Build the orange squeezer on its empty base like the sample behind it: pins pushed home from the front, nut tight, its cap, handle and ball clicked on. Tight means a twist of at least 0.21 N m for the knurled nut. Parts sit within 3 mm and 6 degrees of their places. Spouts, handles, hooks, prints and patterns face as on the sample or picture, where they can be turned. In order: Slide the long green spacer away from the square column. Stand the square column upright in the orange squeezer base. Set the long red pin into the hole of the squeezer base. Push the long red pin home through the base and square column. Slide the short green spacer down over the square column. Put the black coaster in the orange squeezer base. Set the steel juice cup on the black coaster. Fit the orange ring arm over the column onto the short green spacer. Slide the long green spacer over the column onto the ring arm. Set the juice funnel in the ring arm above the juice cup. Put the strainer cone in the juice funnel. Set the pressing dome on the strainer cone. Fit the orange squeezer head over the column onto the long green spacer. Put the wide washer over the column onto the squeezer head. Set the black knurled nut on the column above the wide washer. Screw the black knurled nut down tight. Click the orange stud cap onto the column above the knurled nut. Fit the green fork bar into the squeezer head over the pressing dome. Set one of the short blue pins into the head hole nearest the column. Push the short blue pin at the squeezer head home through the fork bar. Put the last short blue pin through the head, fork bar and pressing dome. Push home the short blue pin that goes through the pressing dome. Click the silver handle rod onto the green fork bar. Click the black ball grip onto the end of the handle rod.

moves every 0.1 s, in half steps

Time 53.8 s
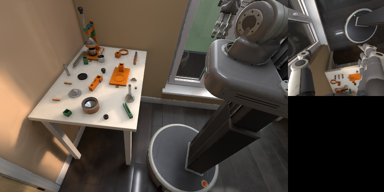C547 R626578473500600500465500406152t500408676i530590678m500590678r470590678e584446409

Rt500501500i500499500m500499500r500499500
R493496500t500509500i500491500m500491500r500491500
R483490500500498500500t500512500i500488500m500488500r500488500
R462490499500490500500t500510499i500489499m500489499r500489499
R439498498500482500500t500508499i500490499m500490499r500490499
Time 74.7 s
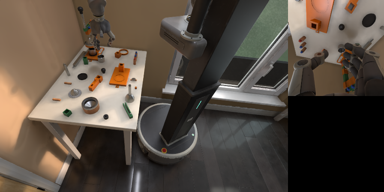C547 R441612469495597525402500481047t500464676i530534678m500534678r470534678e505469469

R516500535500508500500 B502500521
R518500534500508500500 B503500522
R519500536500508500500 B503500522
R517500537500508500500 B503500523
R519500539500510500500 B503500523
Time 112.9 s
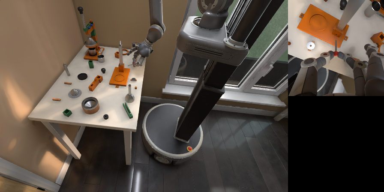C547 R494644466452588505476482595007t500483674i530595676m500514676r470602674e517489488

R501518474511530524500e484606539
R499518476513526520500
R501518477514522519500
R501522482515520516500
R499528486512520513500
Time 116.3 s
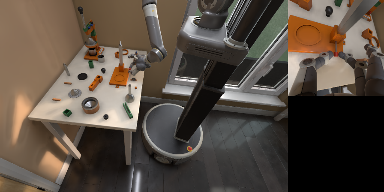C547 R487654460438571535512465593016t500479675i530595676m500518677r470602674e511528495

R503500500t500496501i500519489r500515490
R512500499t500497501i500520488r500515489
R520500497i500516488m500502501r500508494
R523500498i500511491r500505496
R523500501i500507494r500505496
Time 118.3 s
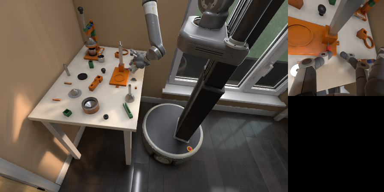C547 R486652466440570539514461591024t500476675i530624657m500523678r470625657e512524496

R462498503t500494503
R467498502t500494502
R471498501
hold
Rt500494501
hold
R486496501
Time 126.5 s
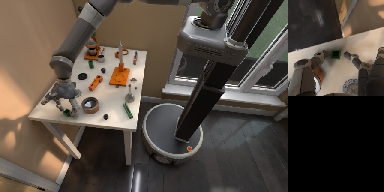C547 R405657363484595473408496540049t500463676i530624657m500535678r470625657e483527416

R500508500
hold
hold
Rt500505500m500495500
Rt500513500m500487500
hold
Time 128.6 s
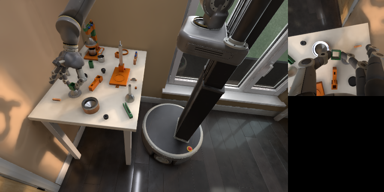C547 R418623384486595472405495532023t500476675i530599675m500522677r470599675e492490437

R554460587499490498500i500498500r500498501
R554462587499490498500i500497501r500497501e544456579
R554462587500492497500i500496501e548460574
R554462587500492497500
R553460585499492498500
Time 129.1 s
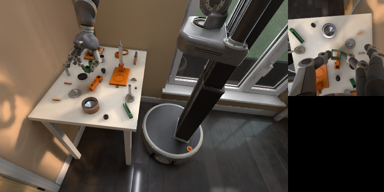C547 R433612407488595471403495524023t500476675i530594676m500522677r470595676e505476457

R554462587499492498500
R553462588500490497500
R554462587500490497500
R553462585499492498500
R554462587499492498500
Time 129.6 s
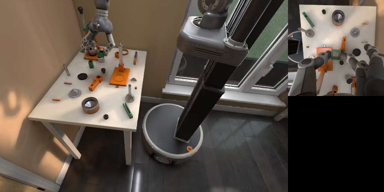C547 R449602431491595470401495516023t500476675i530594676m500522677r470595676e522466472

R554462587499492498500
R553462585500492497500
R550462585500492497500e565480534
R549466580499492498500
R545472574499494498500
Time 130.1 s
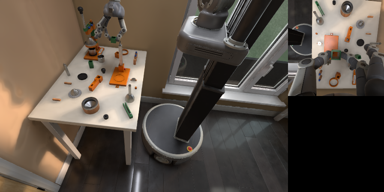C547 R464591454493595469400496508023t500476675i530594676m500522677r470595676e541459482

R534480557
R523490538
R511510519
R503526508
R500522503
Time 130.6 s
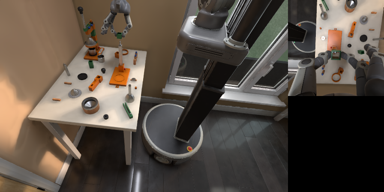C547 R470591464494595469400496507023t500476675i530594676m500522677r470595676e547459485

hold
R502500499
hold
hold
R499500498500498500500
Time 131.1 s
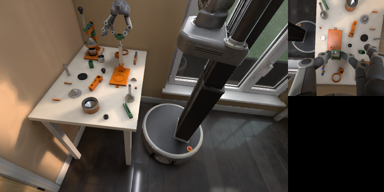C547 R470592464495595469400497507023t500476675i530594676m500522677r470595676e546460485

hold
R500500500
hold
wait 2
R502510499500504500500
R502520499
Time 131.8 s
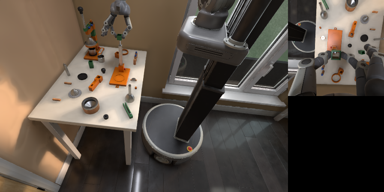C547 R470593463494595469400497507023t500476675i530594676m500522677r470595676e546460485

R502520499
R500518500500502500500
R500524500
R500532500
R500532500
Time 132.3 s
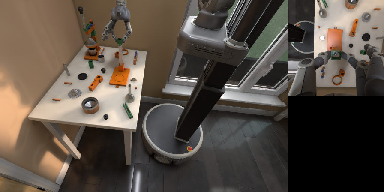C547 R470599463494595469400497509023t500476675i530594676m500522677r470595676e543464487

R500526500
R500516500
R500510500
hold
hold
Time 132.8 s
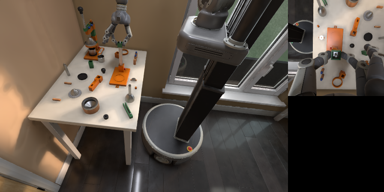C547 R470605463494595469400497509023t500476675i530594676m500522677r470595676e540466489

hold
R500510500497500500500t500519493m500472488r500499500
R501520502493500500500t500516495m500476491
R501524504486500501500t500514495m500479492
R501524504478500501500t500513496m500481493
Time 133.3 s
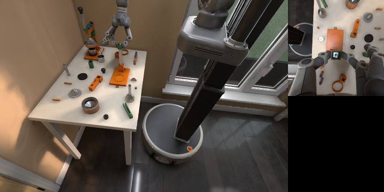C547 R470609464494592461400497509024t500475675i530594676m500522677r470594676e541471493

R501528504471500501500t500512496m500482494
R501530504468500504500t500511496m500484494
R501534504465502503500t500510497m500484495r500501500
R501536504465502503500m500485495
R501538504464502502500e525610554
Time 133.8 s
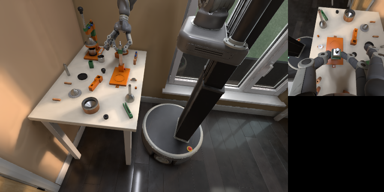C547 R470617464492576435401497510024t500475675i530594676m500522678r470595676e547494510

R501536504464500502500
R501538504465500503500t500509497
R500544503470502503500
R500556500481502501500
R500566500
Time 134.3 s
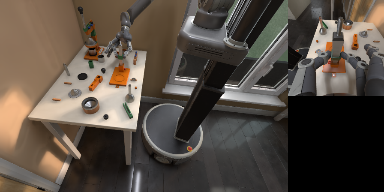C547 R470628465490557418401498511024t500475675i530594676m500522678r470595676e550522518

R500562500500500500500
R500552500
R500536500
R500522500
R500510500
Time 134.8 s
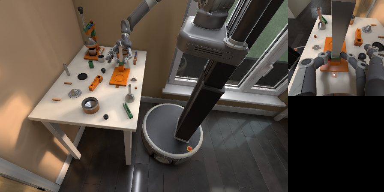C547 R470641465490557418401498511024t500475675i530594676m500522678r470595676e547532517

hold
hold
Rt500505499m500493498
Rt500501500m500499500
Rt500498500m500501500
Rt500497500m500502500
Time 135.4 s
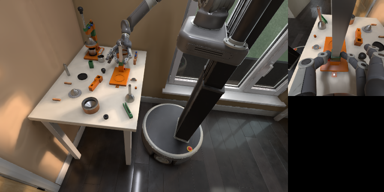C547 R470641465490557418401498511027t500474676i530594676m500524678r470595676e547532517

Rt500496500m500503500
Rt500492500i500509496m500508500r500509496
Rt500485500i500519490m500516500r500519490
Rt500479500i500518490m500522500r500519489
Ri500516490r500517487
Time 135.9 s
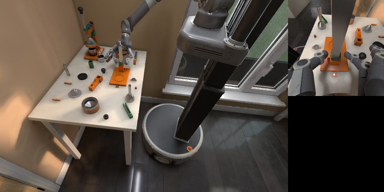C547 R470641465490557418401498511057t500459676i530610668m500539678r470611668e547532517

Ri500512491r500510492
Ri500510492r500509493
hold
R500488500i500504497r500503498
R500468500
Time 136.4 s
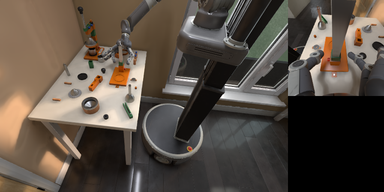C547 R470640465490557418401498511076t500449676i530624657m500549678r470624657e547531517

R499458506
R496466518r500501498
R488478534500504500500
R478490548502508499500r500503497
R467496549503512498500r500503497e497508500
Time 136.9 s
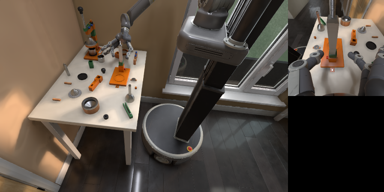C547 R467632472488558419401498514076t500449676i530625657m500549678r470620661e548526518

R453500540506516498500r500503497
R436502525510520497500r500503497
R420504507516522495500r500503497
R413506487522524493500r500503497
R414508474527526493500r500503497
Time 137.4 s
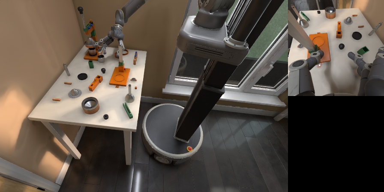C547 R448633477476567430405500532077t500449676i530625657m500549678r470618663e540523514

R419506468528526491500r500503497
R424506464529524489500r500503497
R430508462528524487500
R433508463529522486500r500505496
R435506463528520484500
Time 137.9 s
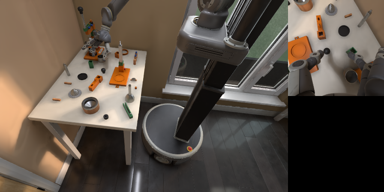C547 R428636469473585455415501552077t500449676i530625657m500549678r470616664e518509499

R438506464528520484500r500506495
R441508464527520483500r500505496e420472388
R443508463527520483500r500505496e422492384
R446508460526518481500
R449510461525516479500
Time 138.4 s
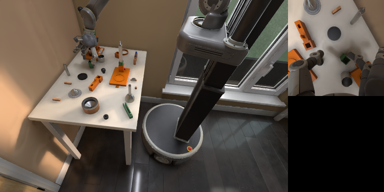C547 R412639459483597480426501568077t500449676i530625657m500549678r470623658e496505469

R455514459525516479500
R463518453523516481500r500502498
R471522447520512483500
R479524448513508488500
R485526459508504494500
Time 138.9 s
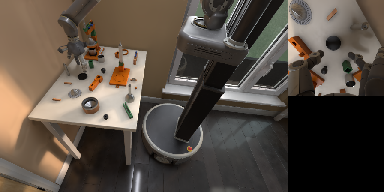C547 R402644447499600498436500577077t500449676i530625657m500549678r470623659e485519442

R493530478503502498500r500503497
R498530491
R499518498
hold
hold
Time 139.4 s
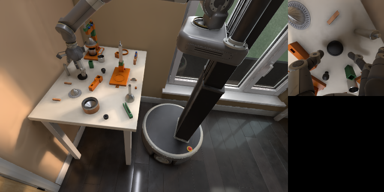C547 R401649444500600500436500577077t500449676i530625657m500549678r470622659e483526439

hold
R500500500
hold
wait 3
R502518499
R503536498
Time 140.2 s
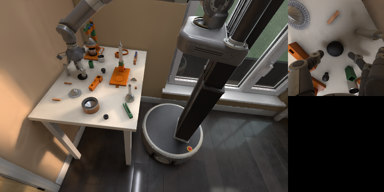C547 R401652443500600500436500577077t500449676i530625657m500549678r470622659e483527439

R503540498
R499532498
R500524500
R502518499
R500508500
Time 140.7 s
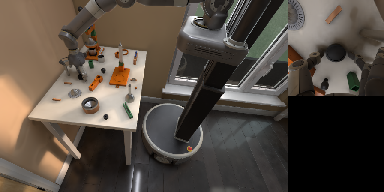C547 R401659443500600500436500577076t500449676i530625657m500549678r470622659e483535438

hold
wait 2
Rt500504500m500496500r500502498
Rt500512500m500488500
Rt500512500
Rt500502500m500497500
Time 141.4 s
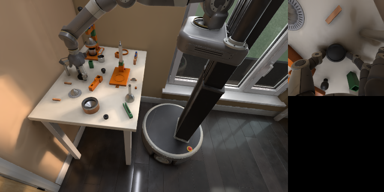C547 R401659443500600500436500577063t500456676i530625657m500542678r470621660e483534438

Rt500504499i500497502m500494499r500500499
Ri500493506m500493499r500496503
R500500500t500506499i500493506m500492499r500494504
R502484499i500492506m500492499r500496503
R503464500500498500500i500492506r500499501
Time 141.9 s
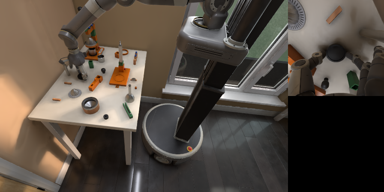C547 R402657443500600500436500577062t500456676i530615665m500542678r470610669e483533438

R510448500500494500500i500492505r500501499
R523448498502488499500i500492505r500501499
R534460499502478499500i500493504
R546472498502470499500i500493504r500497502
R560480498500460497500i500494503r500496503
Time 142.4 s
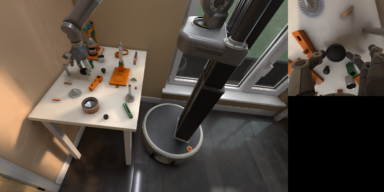C547 R411646442499600501422499562062t500456676i530604672m500542678r470610669e485514440

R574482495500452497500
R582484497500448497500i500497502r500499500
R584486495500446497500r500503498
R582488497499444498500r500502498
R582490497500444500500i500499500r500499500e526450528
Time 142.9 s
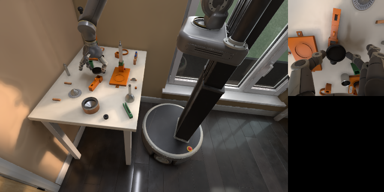C547 R433642441499600502401499515059t500458676i530600674m500540678r470609669e491495446

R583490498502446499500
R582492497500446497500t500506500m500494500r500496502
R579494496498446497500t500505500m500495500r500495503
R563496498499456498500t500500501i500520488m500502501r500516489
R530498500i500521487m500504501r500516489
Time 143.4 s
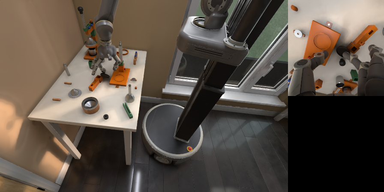C547 R453640440498600501405499469047t500463676i530611668m500533678r470613666e498484450

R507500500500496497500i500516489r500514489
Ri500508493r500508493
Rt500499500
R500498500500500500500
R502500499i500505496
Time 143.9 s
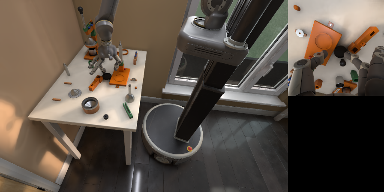C547 R453640440499600501405500468051t500462676i530619662m500536678r470624657e498484451

hold
Ri500505496
hold
R498496501500496500500t500492500m500508500
R494490502500488500500t500489500m500512500
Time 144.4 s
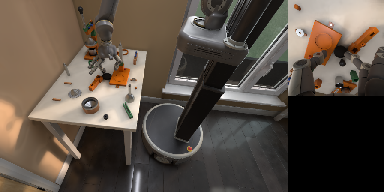C547 R453640440499600501406500467054t500460676i530623658m500537678r470625657e498484451

R491490504500484500500i500502498
R492496503500480500500
R492500503500478500500
R492500503500478500500
R495500504500478500500
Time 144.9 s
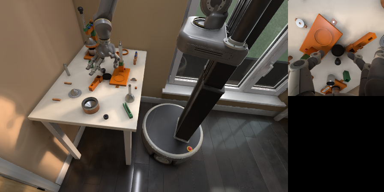C547 R451639441499600501414500450073t500451676i530623659m500547678r470625657e498484454

R495502504500476500500
R491502504500472500500
R489502506499468498500
R488502507499466498500
R486504508500462500500
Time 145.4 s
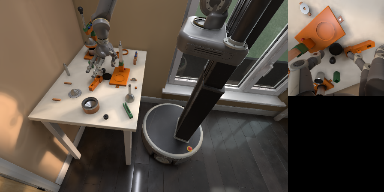C547 R448640443500600500434500425073t500451676i530623659m500547678r470625657e499487458

R486504508500462500500
R488504507500464500500
R488502507498468501500
R489504508500472500500
R489504506500474500500
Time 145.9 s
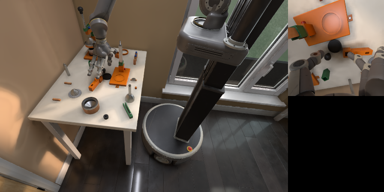C547 R444641445500600500461500408073t500451676i530623659m500547678r470625657e499491463

R491504504500478500500
R492504506500480500500
R492506506500478500500
R494508505500478500500
R496510505500478500500
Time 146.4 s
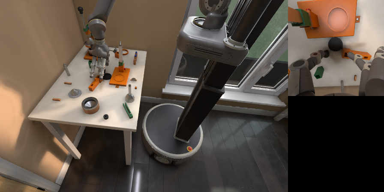C547 R442643446500600500482500402073t500451676i530623659m500547678r470625657e498494466

R501510504500478500500
R506512501500478500500
R509518498500482500500
R512530499500490500500
R509530498500496500500
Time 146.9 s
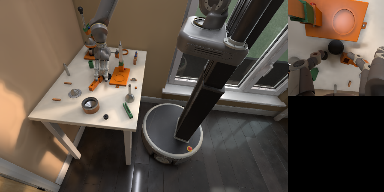C547 R444648446500600500498500400073t500451676i530623659m500547678r470625657e498498467

R503516500
hold
hold
R500500500
hold
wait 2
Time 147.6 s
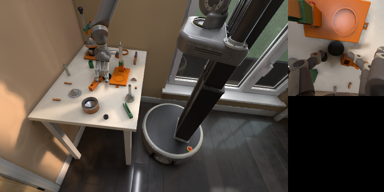C547 R444649446500600500498500400073t500451676i530623659m500547678r470625657e497499467

R500516500
R502534499
R502540499
R500532500
R500524500
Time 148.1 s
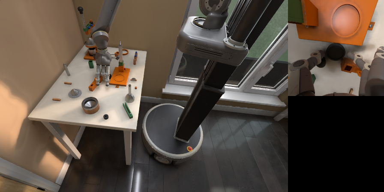C547 R444658446500600500498500400073t500451676i530623659m500547678r470625657e495505466

R500518500
hold
hold
hold
Rt500508500i500502498m500492500
Rt500502500m500497500r500499500
